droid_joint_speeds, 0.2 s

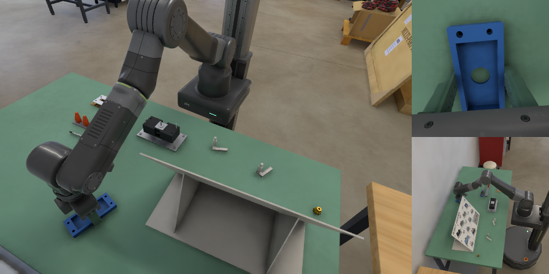R joints -2 68 49 0 63 17, 740 -40 14, -1 0 -100, 26 96 0, 55. Torso joints 506. Base. Camera 852 330 612, -64 -28 -71, -46 88 7

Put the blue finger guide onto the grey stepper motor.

[0.00, -0.10, 0.03, 0.00, 0.06, 0.00, 0.59, 0.000, 0.000, 0.000, 0.00]
